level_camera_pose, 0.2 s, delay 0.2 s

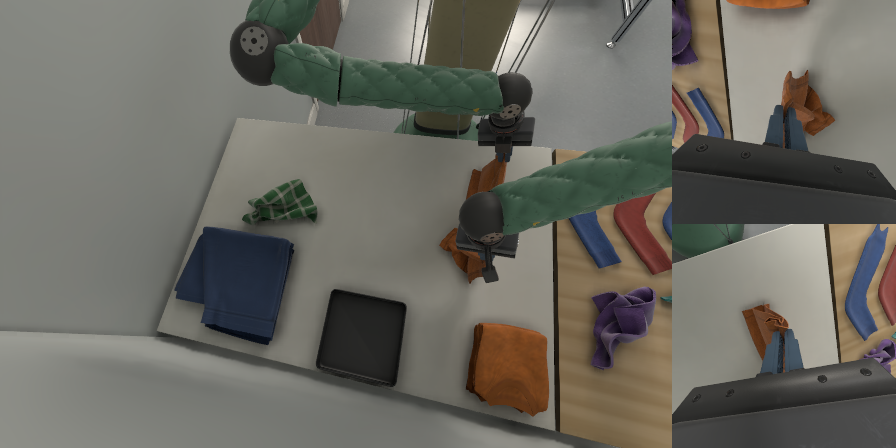R 337 747 451, 29 95 -9, 91 -30 -29, 5. L 255 749 195, 29 95 -9, -91 30 30, 5. Base. Camera 881, -12 93 36, 99 13 0
R584687363529595491591470471005 L564687299529595491409530530005 B500500500

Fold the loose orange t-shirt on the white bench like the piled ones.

R591686361536593489588462472007 L570687297535593489412537529007
